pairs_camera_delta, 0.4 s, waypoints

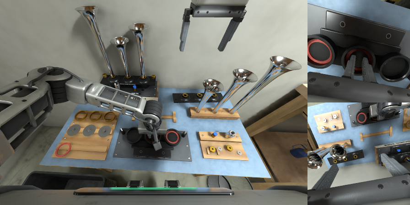R 147 -171 310, 0 62 78, -100 0 0, 110. L -4 160 494, 0 62 78, -100 -3 3, 18. Base. Head 0 52. Camera 520, 0 -62 -78

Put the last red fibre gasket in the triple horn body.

R: position x=+0 y=+0 z=+0 | L: position x=-53 y=-16 z=-31 rotation rx=+0.1 ry=-1.2 rz=-1.5 | base forward=+0 left=+0 turn_left=+0.0
